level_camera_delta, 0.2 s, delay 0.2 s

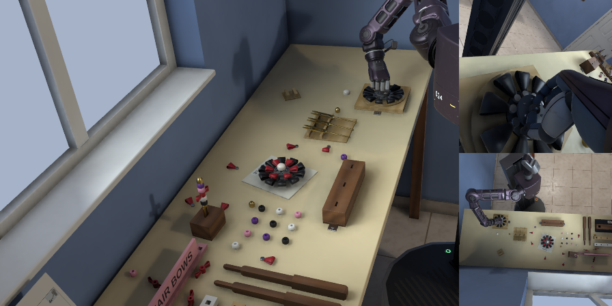R 398 993 1744, 2 100 -2, 6 -2 -100, 7, tips 14 23 89, 16 48 90, 6 37 58, -8 34 51, -18 34 46. Base. Camera 1021, -7 55 83, 99 13 0

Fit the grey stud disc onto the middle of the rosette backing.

R497488500502500501508t500496500i499509500m500500502r500500502l500500501 B500500500
